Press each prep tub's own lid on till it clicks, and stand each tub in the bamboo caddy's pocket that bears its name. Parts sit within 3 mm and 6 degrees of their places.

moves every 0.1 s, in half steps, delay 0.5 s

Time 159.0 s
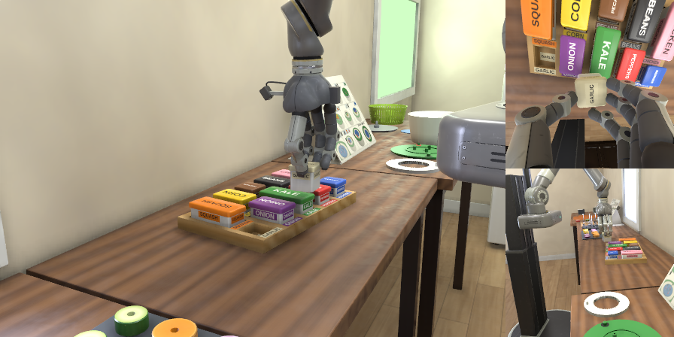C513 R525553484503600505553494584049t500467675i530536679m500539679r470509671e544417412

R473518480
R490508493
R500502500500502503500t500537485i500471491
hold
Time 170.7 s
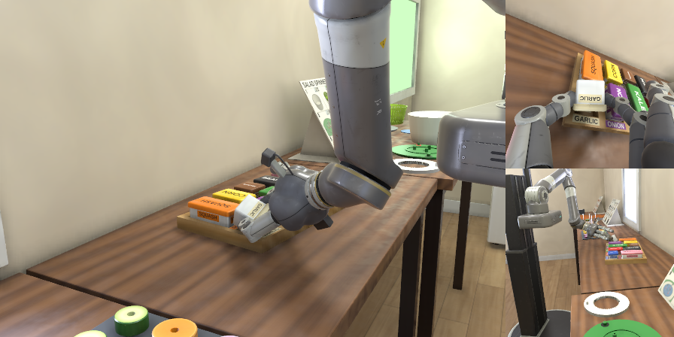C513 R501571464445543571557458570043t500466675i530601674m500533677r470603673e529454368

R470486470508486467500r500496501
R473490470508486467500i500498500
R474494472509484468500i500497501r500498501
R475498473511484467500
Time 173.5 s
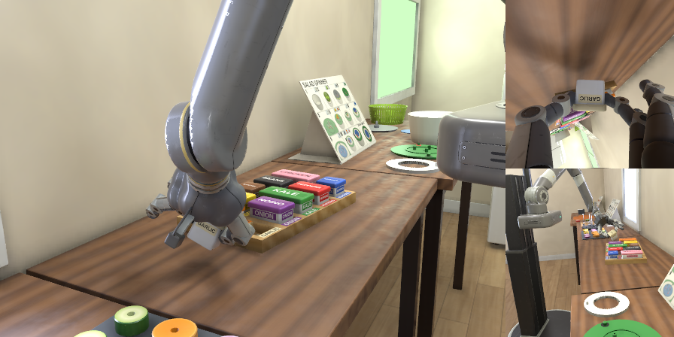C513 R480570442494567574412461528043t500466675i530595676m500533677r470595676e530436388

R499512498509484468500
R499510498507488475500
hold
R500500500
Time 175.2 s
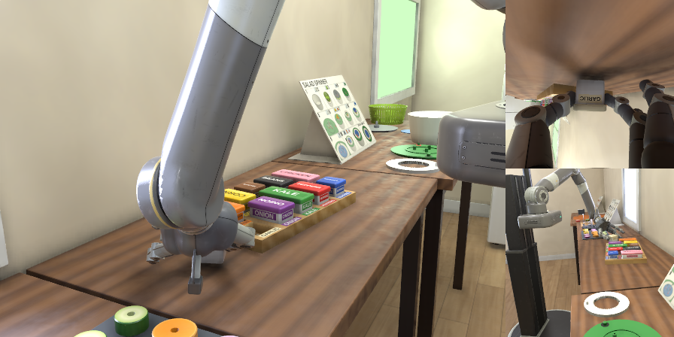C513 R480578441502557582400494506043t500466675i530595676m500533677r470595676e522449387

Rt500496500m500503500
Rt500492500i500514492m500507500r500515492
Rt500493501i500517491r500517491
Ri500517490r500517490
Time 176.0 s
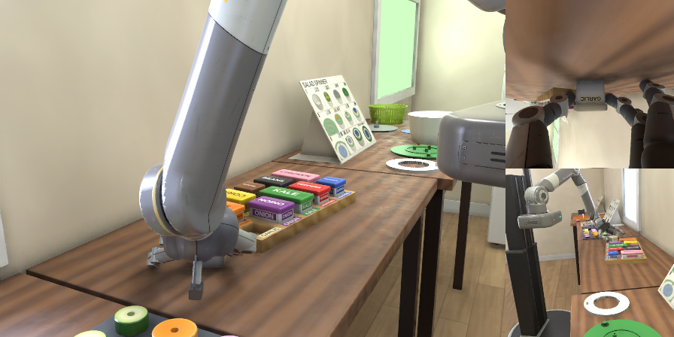C513 R480579441502557582400494506057t500460675i530601673m500540678r470602673e522451387

R501466477r500505496
R501466477r500503497
R501466477r500505496e518478487
R499468478r500502498
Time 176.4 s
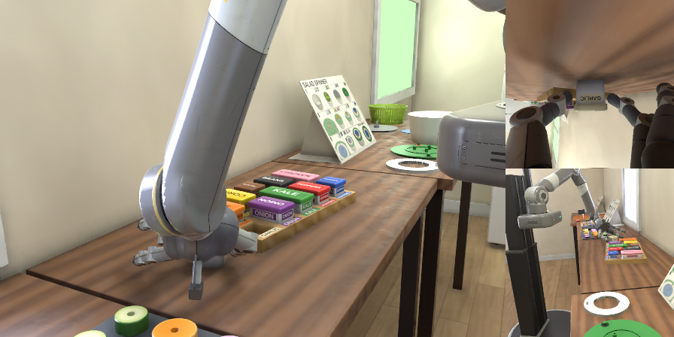C513 R480579440502557582400494506063t500456676i530620661m500543678r470621660e523449387

R501480487
hold
hold
hold
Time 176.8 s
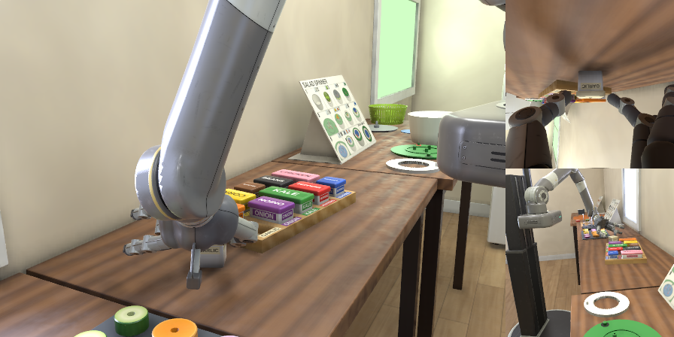C513 R480571435501558582400494506064t500455676i530625657m500543678r470623659e526444385

R499500498
Rt500493503i500495504m500507503r500495504
Rt500477505i500485512m500518504r500485512
Rt500463502i500474517m500535502r500474517
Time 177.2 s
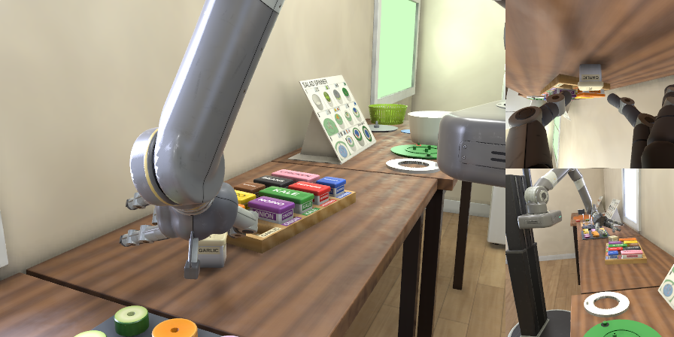C513 R480568433501557582400494506064t500455676i530625657m500543678r470625657e528442384

Rt500461498i500472517m500535499r500472517
Ri500479510r500479510
Rt500483496i500489505m500516497r500489505
R501500502
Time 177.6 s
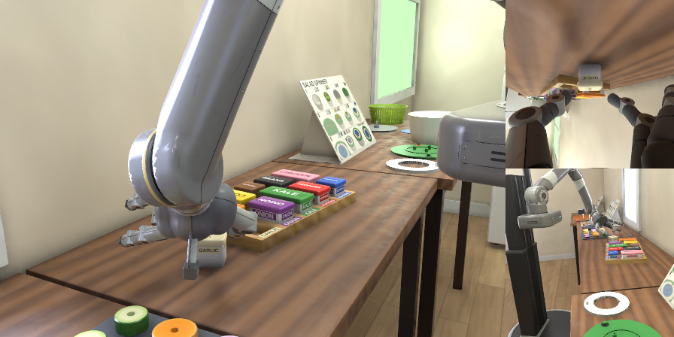C513 R480568433502557582400494506072t500452677i530622659m500547679r470622659e527442384

Rt500497499
R501498502498502501500t500503499i500495500m500496499r500495500
R501492504493514508500t500512500i500488500m500488500r500488500
R500486507488524514500i500488500m500489500r500488500
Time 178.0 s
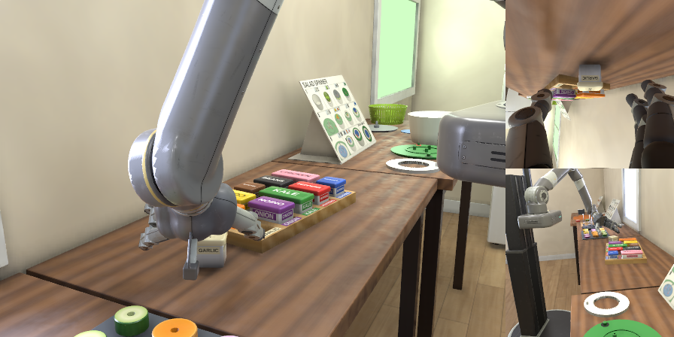C513 R480568433502557582400494506148t500412678i530593677m500584680r470593677e527442384

R499482508486528518500t500510500i500489500m500489500r500489500
R502484509485530516500t500508500i500489500m500489500r500489500
R500486507485530516500t500507500i500489500m500490500r500489500
R500488510485530516500t500506500i500489500m500490500r500489500e503478552
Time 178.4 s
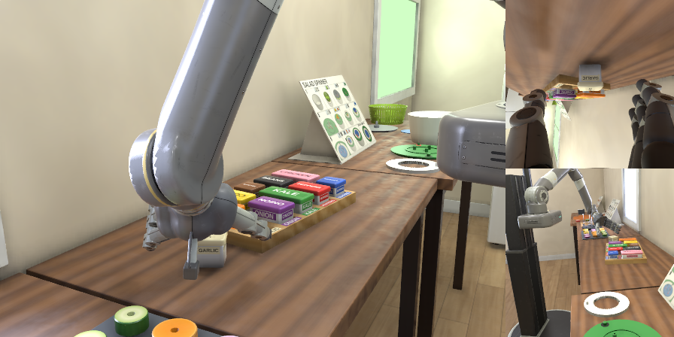C513 R480568433503558581401493508152t500410676i530587678m500587679r470587678e528441386

R502488509485530516500t500507499i500489500m500489500r500489500e500476572
R502490513485530516500t500507499i500489500m500489500r500489500e501478576
R502490513485530516500t500508499i500489500m500489500r500489500e507480574
R503492510485530516500t500509500i500489500m500489500r500488500e509482570
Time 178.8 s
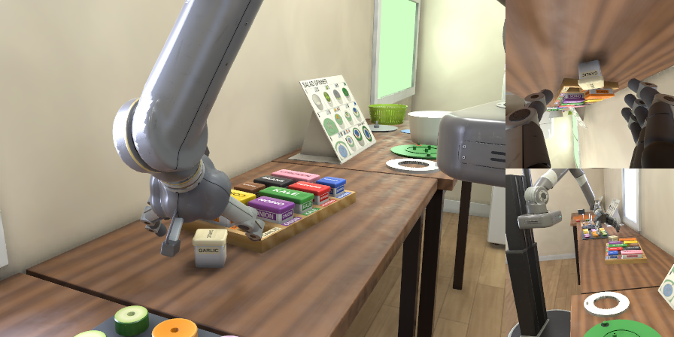C513 R480564435512568573406483531126t500423677i530572678m500572679r470572678e529436393

R502494509485530516500t500510500i500489500m500489500r500488500e512482561
R503496510485530516500t500510500i500488500m500489500r500488500e513484562
R504496512485530516500t500511500i500495500m500495500r500495500e516486570
R502496513485530516500t500511500i500495500m500495500r500496500e520486572
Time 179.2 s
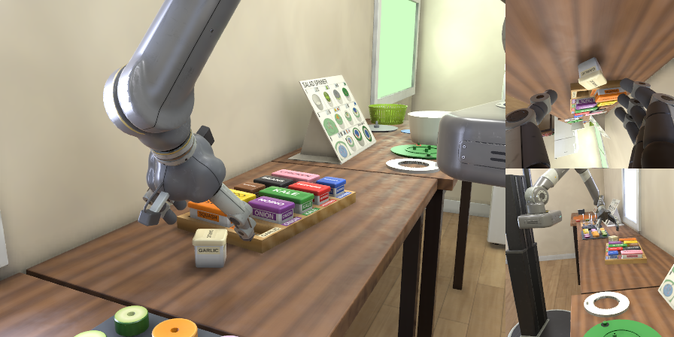C513 R480562436517576563417477551108t500430676i530560678m500561678r470560678e529432404

R504500512485528516500t500510500m500496500e521490569
R504502512483528517500t500506500i500499500m500499500r500499500e524490567
R504500512483530517500t500509499i500493499m500493499r500493499e525490558
R504502512485530516500t500503500i500499500m500499500r500499500e525492558
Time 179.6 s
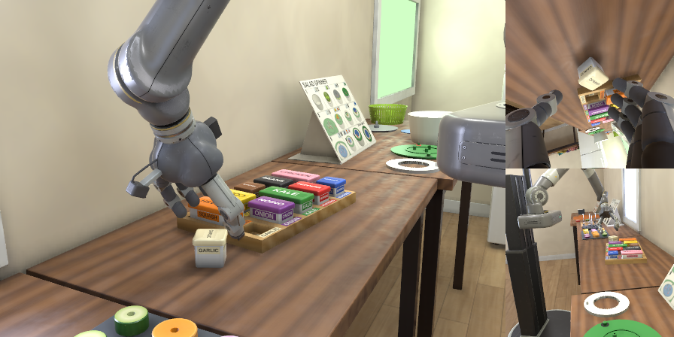C513 R481561438520586547437474573082t500441676i530545678m500546679r470544678e533428423

R503504510485530516500i500499500m500499500r500499500e527498564
R504506512485530516500t500502500i500502500r500502500e531498559
R505506514485530516500e531498556
R505506511483528517500e533496552
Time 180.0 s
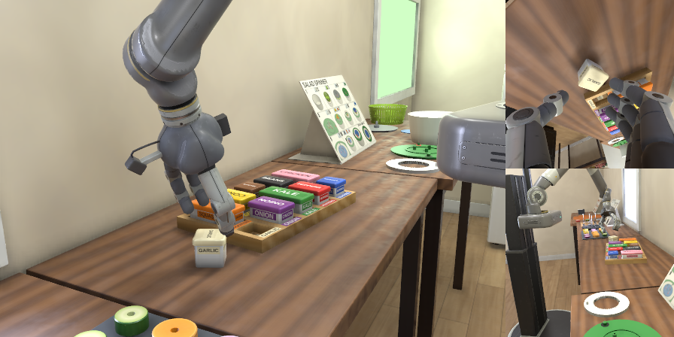C513 R482561441517593532459477588069t500451676i530542678m500543679r470542678e538425437

R505510511483528517500e533500552
R505510511486528515500e530502545
R503506508492518509500
R501502502
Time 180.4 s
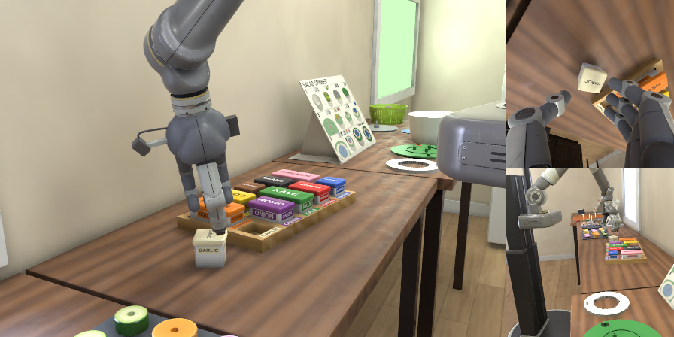C513 R482562443512597520480483597064t500454676i530540678m500541678r470540678e542425447

R499500498498500501500
hold
hold
hold
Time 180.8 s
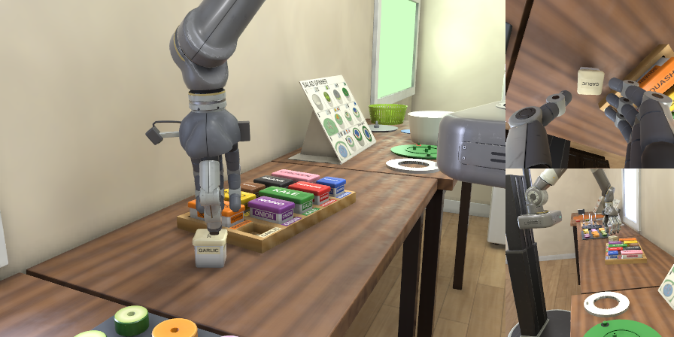C513 R483564445501600506506494600062t500455676i530541678m500541678r470541678e550425458

R501522502
R501542504500498500500
R500542503
R500532500
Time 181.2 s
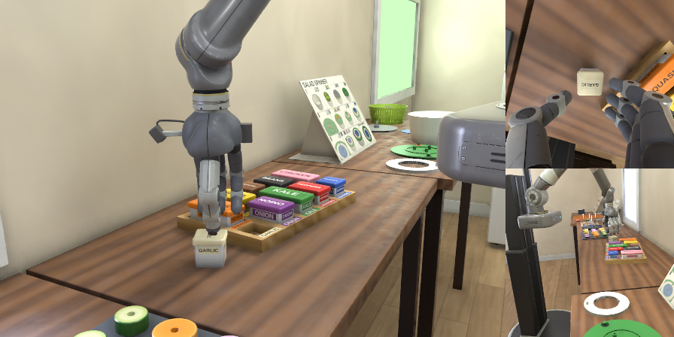C513 R483564445500600505506495600062t500456676i530541678m500541678r470541678e550425459

R502516499
R500504500
R500500500
Rt500504500i500496500m500495500r500496500
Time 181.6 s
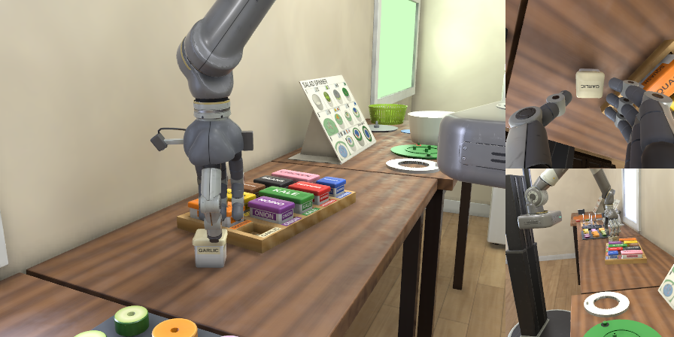C513 R483569446501600505506495600062t500456676i530541678m500541678r470541678e548428460

Rt500512500i500488500m500488500r500488500
Rt500512500i500488500m500488500r500488500
Rt500508500i500488500m500492500r500488500
Rt500499499i500501499m500501499r500488500
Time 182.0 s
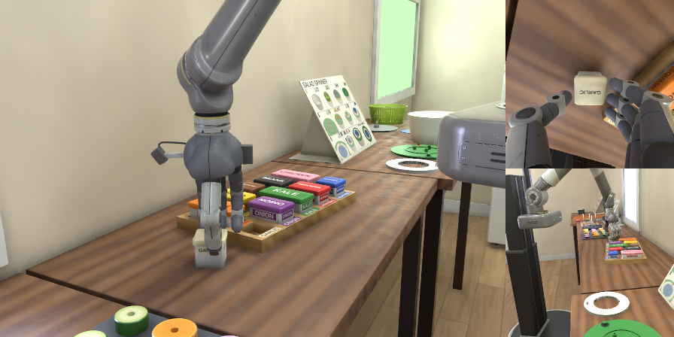C513 R483573445501600505506495600062t500456676i530541678m500541678r470541678e545430460

Rt500506499i500497499m500496499r500500499
Rt500514497i500493498m500492498r500499499
Rt500521495i500489498m500488497r500498498
Rt500522494i500488497m500486497r500495498
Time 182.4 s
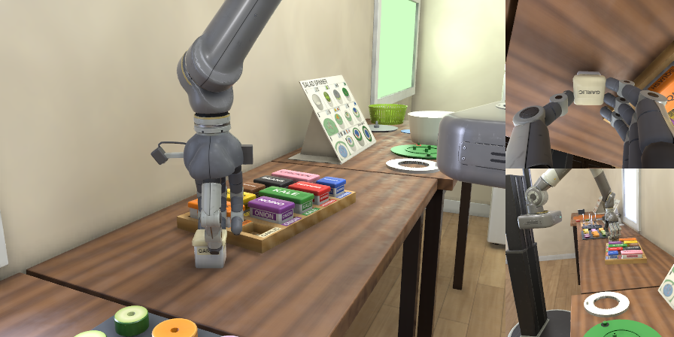C513 R483573445500600505506495600051t500460677i530535679m500535679r470531678e545430460

R500500503i500487497m500485497
Rr500497499
Ri500486497
Rm500484496
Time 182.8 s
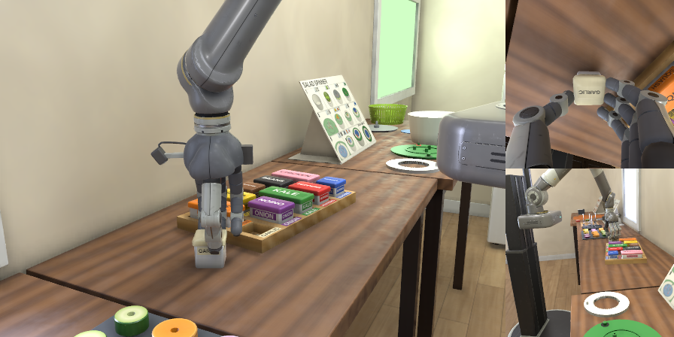C513 R483573445501600505506495600050t500462676i530535678m500536679r470525677e545430460

R502496499
R502482499
R501464502
R506440508500506500500
R513426515500512500500e549458499
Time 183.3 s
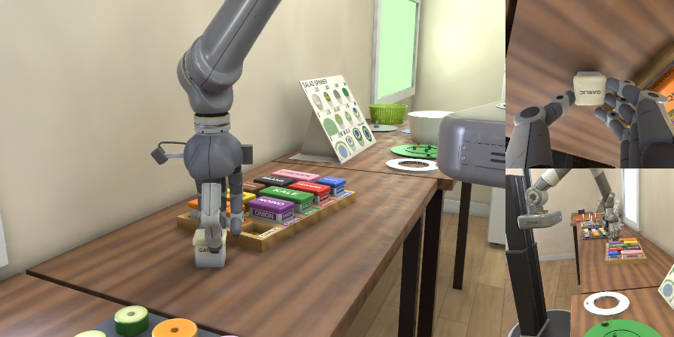C513 R483573446500600505506495600050t500463676i530535678m500536679r470521675e545430460

R525436527500522500500e553464508
R532454534500530500500e549476516
R533476538500532500500e541488519
R534490540499532498500e532492514
